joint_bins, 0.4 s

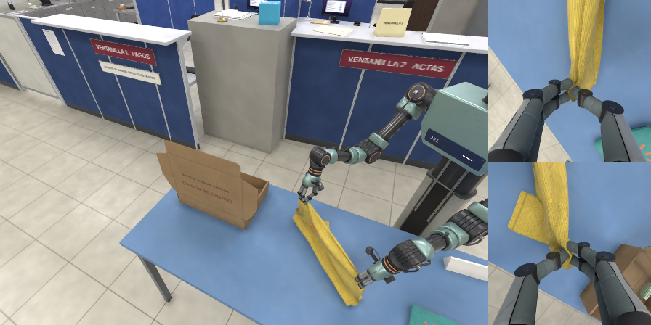R joints 31 2 79 12 -93 6, 638 -213 177, 29 17 -94, 96 -11 27, 0, tips 0 -10 144, 12 2 146, -12 3 146. L joints 34 -1 70 9 -86 -3, 658 187 152, 29 -17 -94, -95 5 -30, 0, tips 0 9 145, 12 -3 147, -12 -5 146. Torso joints 829. Base. Camera 1208 374 1122, -30 -68 -67, -91 42 -2

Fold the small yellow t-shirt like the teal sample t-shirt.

135 131 119 136 139 124 0 128 128 128 128 128 128 128 128 128 132 130 123 136 138 128 0 128 128 128 128 128 128 128 128 128 128 128 128 128
